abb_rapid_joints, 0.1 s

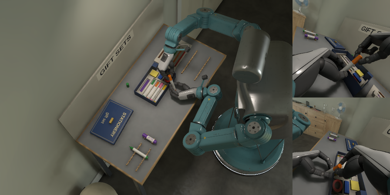R joints 75 40 -45 111 82 -77 21, 509 -88 106, -23 26 -94, 71 70 2, 3, tips 16 34 124, 16 58 126, 7 45 63. L joints 74 9 -100 121 -18 -108 170, 487 -66 48, 66 -67 -34, -70 -71 1, 10, tips 15 -34 124, 24 -58 125, 6 -59 125. Torso joints 164. Base. Camera 454 780 1799, 9 -40 -91, -100 -7 -7
T_ROB_R: MoveAbsJ [75.0,39.6,-45.4,111.0,82.1,-77.5,21.3], vmax, fine, tool0;
T_ROB_R: g_MoveTo 3.1;
T_ROB_R: Set_thumb [16.0,33.6,124.3];
T_ROB_R: Set_index [15.7,58.4,125.8];
T_ROB_R: Set_middle [6.7,45.1,63.3];
T_ROB_L: MoveAbsJ [74.4,8.7,-100.3,121.0,-18.2,-108.1,169.7], vmax, fine, tool0;
T_ROB_L: g_MoveTo 9.9;
T_ROB_L: Set_thumb [15.0,-33.7,123.9];
T_ROB_L: Set_index [24.3,-58.5,125.4];
T_ROB_L: Set_middle [6.2,-58.7,125.4];
Set_torso [163.5];
Set_base [0.0,0.0,0.0];

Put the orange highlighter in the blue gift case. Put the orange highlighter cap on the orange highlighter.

T_ROB_R: g_MoveTo 3.6;
T_ROB_R: Set_thumb [16.0,32.6,124.3];
T_ROB_R: Set_index [15.8,59.4,125.9];
T_ROB_R: Set_middle [6.7,45.1,63.1];
T_ROB_L: g_MoveTo 0.0;
T_ROB_L: Set_thumb [16.1,-47.4,119.7];
T_ROB_L: Set_index [23.1,-52.4,122.8];
T_ROB_L: Set_middle [6.3,-51.9,122.8];
Set_base [0.0,0.1,0.0];
